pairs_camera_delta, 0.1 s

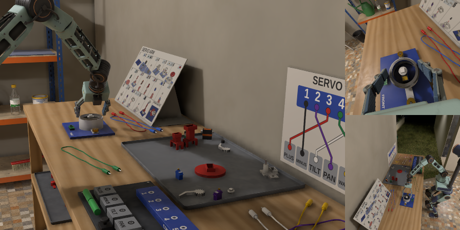R -340 -11 1846, -27 53 80, 93 -7 36, 99. Base. Camera 540, 1 -97 -25

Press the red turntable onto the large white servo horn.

position x=+0 y=-4 z=-3 rotation rx=-0.1 ry=+0.0 rz=+0.1 grip=+5 | base forward=+0 left=+0 turn_left=+0.0
